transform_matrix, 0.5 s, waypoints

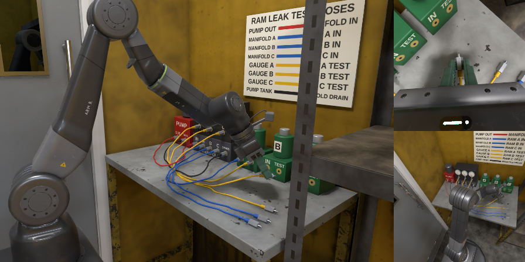R 610 -209 68, 41 -34 -85, -63 -77 0, 15. Base. Camera -31 -711 376, 59 77 -23, 79 -61 0
matrix: 0.656 -0.633 0.411 0.610 -0.536 -0.774 -0.338 -0.209 0.532 0.001 -0.847 0.068; gripper: 0.015
base: 0.000 0.000 0.000

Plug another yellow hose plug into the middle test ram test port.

matrix: 0.840 -0.158 0.519 0.653 -0.134 -0.987 -0.085 -0.172 0.526 0.002 -0.851 0.058; gripper: 0.000
